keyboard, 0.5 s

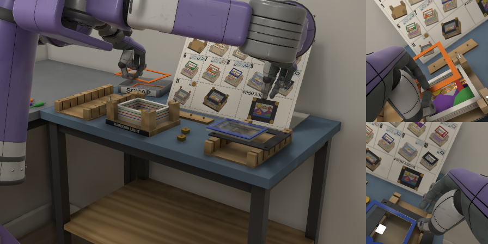R 222 350 1212, -21 97 15, 55 -2 84, 16, tips 15 31 124, 24 62 125, 7 62 126, -10 41 66. L -129 364 1365, 1 100 1, -55 1 -83, 0, tips 17 -34 107, 19 -53 109, 7 -46 63, -11 -43 55. Base. Camera 503, 1 34 94, 100 -2 0

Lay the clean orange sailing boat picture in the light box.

L> x1 B -20 -10 0.0
